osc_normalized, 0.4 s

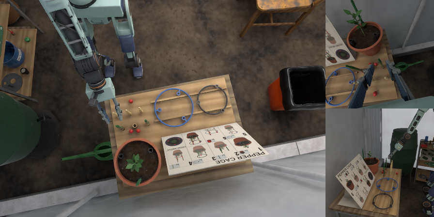R 565 117 187, 58 13 -81, 22 -98 -1, 44. Base. Camera 688 327 1097, -17 0 -99, 3 100 0

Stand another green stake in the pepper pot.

[0.015, -0.004, -0.073, 0.000, 0.000, 0.000, 0.37, 0.000, 0.000, 0.000]
